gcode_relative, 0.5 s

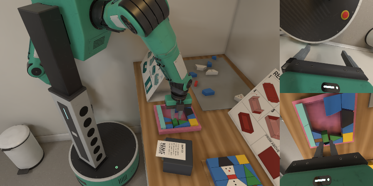R 25 -591 938, -1 1 -100, 62 -78 -1, 22. L 85 241 467, -1 0 -100, -64 76 0, 110. Base. Camera -564 -813 1593, 63 45 -63, 55 -83 -5

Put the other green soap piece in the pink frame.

T1 G91 G1 X1.5 Y4.6 Z0.7 A-0.4 B-0.6 C1.5 S33.2
